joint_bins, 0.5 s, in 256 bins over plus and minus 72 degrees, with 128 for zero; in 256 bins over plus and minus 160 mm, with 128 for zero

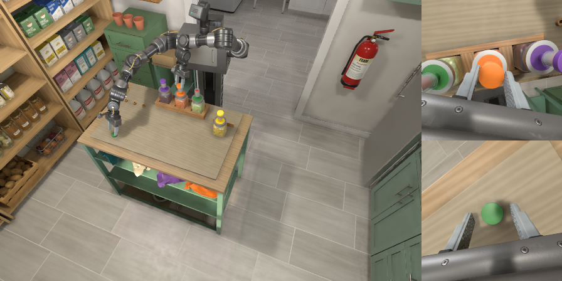R joints 98 22 -127 35 -59 15 -38, 758 -447 55, 33 -19 -93, -50 -87 0, 60. L joints 131 -6 -97 107 -65 19 -2, 415 -80 227, 24 -14 -96, -50 -86 0, 40. Torso joints 685. Base. Camera 1609 431 1341, -58 -15 -80, -24 97 -1

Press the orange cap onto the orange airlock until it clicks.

129 129 129 130 128 126 129 138 130 129 129 128 127 130 128 70 128 128 128 128
